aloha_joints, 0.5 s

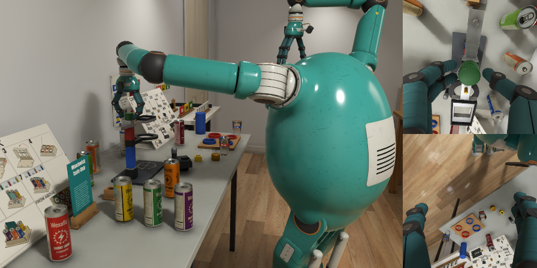R joints 6 146 44 115 -26 89 141, 243 -183 461, 0 0 -100, 0 100 0, 126, tips 0 -75 146, 12 74 147, -12 74 147. L joints 89 68 -67 66 -87 98 57, 551 400 266, 0 3 -100, 77 63 2, 38, tips 0 28 145, 12 -27 146, -12 -27 147. Torso joints 484. Base. Camera -602 1010 523, 74 -62 -25, -64 -77 0
[1.546, 1.181, -1.165, 1.147, -1.519, 1.714, 0.997, 0.30, 0.000, 0.028, 0.145, 0.012, -0.027, 0.146, -0.012, -0.027, 0.147, 0.103, 2.552, 0.760, 2.006, -0.449, 1.545, 2.456, 1.00, 0.000, -0.075, 0.146, 0.012, 0.074, 0.147, -0.012, 0.074, 0.147, 0.484, 0.000, 0.000, 0.000]

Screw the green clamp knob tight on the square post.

[1.564, 1.190, -1.207, 1.157, -1.494, 1.697, 2.179, 0.30, 0.000, 0.028, 0.145, 0.012, -0.027, 0.146, -0.012, -0.027, 0.147, 0.100, 2.553, 0.759, 2.006, -0.449, 1.544, 2.454, 1.00, 0.000, -0.075, 0.146, 0.012, 0.074, 0.147, -0.012, 0.074, 0.147, 0.484, 0.000, 0.000, 0.000]
